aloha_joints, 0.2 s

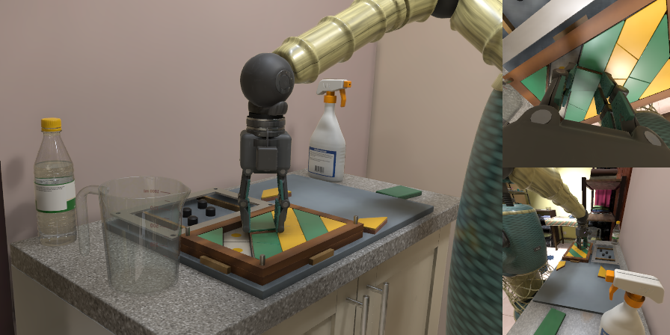R joints 126 9 72 117 -61 -66 -54, 479 183 60, -1 0 -100, -50 -87 0, 43. Torso joints 478. Camera -199 655 339, 81 -54 -23, -54 -84 3
[2.196, 0.149, 1.262, 2.038, -1.056, -1.151, -0.941, 0.38, 0.478]

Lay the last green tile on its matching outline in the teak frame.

[2.196, 0.151, 1.260, 2.042, -1.058, -1.148, -0.940, 0.48, 0.478]
